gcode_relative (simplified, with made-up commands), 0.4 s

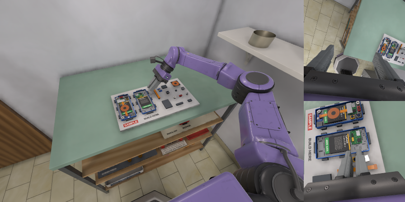R 608 -220 59, -1 63 -78, 100 1 -1, 12. L 506 339 384, 28 -18 -94, 17 -96 23, 94. Base. Head -22 48. Camera 123 -30 529, 62 -25 -74, -37 -93 0

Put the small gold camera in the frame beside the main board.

T1 G91 G1 X5.2 Y24.8 Z-11.2 A0.0 B0.0 C0.0 S10.4
